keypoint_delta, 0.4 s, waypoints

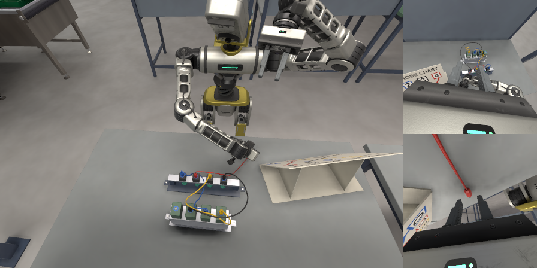R 221 802 493, 47 75 47, -70 0 71, 34. L 176 314 436, -32 61 -72, -91 2 42, 35. Base. Camera 842, -4 80 60, 100 5 0

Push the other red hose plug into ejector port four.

R504521503499501500499501500 L499500499500501502500501502 B500500500
